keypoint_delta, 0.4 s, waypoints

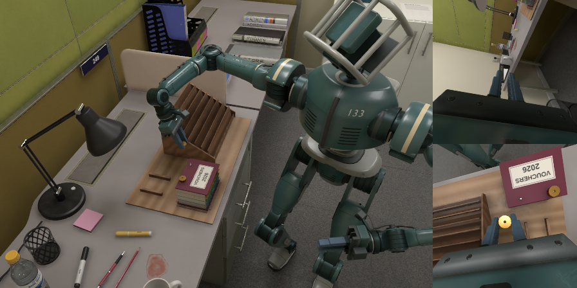R -141 885 992, 34 93 -10, -29 0 -96, 25. L 293 918 571, -100 8 -2, 8 100 0, 13. Base. Camera 1047, -1 67 74, 100 2 0

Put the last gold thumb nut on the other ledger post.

R517516447508493471522493518 L500500500 B500500500
